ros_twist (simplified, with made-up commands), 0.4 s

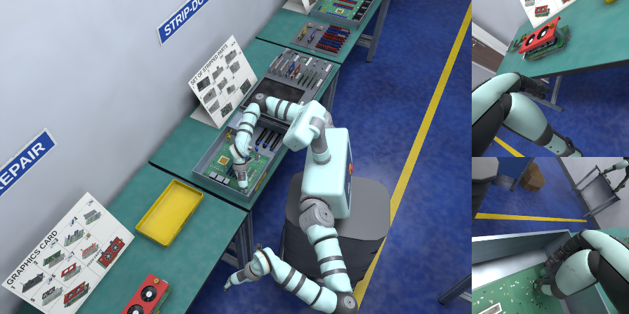R 402 44 26, 0 -1 -100, -25 97 -1, 11, tips 12 23 105, 12 55 105, 6 38 54. L 319 489 113, 0 0 -100, -87 -50 0, 81, tips 13 10 103, 18 -89 104, 3 -90 105. Base. Camera 143 913 1511, 19 -57 -80, -97 -23 -6

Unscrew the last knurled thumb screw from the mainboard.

right_twist: {linear: {x: -0.001, y: 0.001, z: 0.000}, angular: {x: -0.01, y: 0.00, z: -1.86}}
right_gripper: {position: 0.011}
right_thumb: {thumb_x: 0.002, thumb_y: 0.001, thumb_z: 0.000}
right_index: {index_x: 0.000, index_y: 0.000, index_z: 0.000}
right_middle: {middle_x: -0.002, middle_y: -0.001, middle_z: 0.009}
left_twist: {linear: {x: 0.000, y: 0.001, z: 0.000}, angular: {x: 0.00, y: 0.00, z: 0.00}}
left_gripper: {position: 0.081}
left_thumb: {thumb_x: 0.000, thumb_y: 0.000, thumb_z: 0.000}
left_index: {index_x: 0.000, index_y: 0.000, index_z: 0.000}
left_middle: {middle_x: 0.000, middle_y: 0.000, middle_z: 0.000}
cmd_vel: {linear: {x: 0.000, y: 0.000}, angular: {z: 0.000}}
